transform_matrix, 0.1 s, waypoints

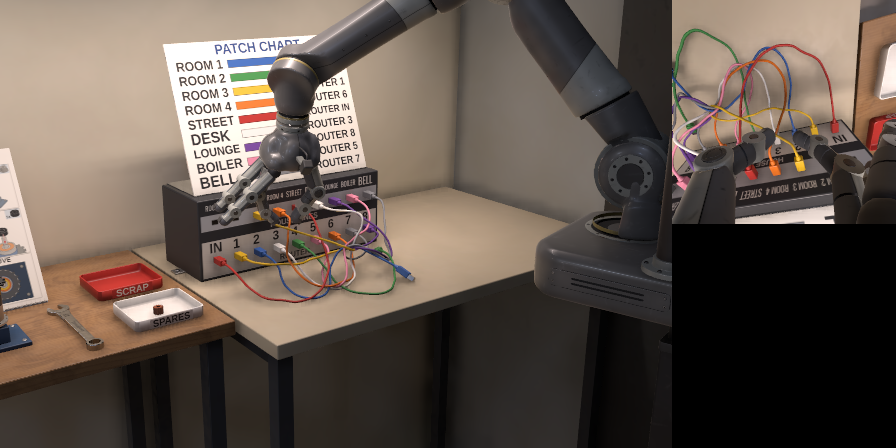R 653 202 141, 18 -8 -98, 54 84 4, 22, tips 0 -24 176, 30 124 158, 0 22 178, -30 121 160. Base. Camera -401 1374 604, 59 -75 -29, -78 -62 0
matrix: -0.820 0.542 0.184 0.653 0.538 0.839 -0.077 0.202 -0.197 0.036 -0.980 0.141; gripper: 0.022; thumb: 0.000 -0.024 0.176; index: 0.030 0.124 0.158; middle: 0.000 0.022 0.178; ring: -0.030 0.121 0.160
base: 0.000 0.000 0.000

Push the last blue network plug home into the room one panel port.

matrix: -0.534 0.837 0.119 0.601 0.827 0.547 -0.131 0.187 -0.174 0.029 -0.984 0.137; gripper: 0.021; thumb: 0.000 -0.024 0.175; index: 0.030 0.125 0.157; ring: -0.030 0.125 0.157
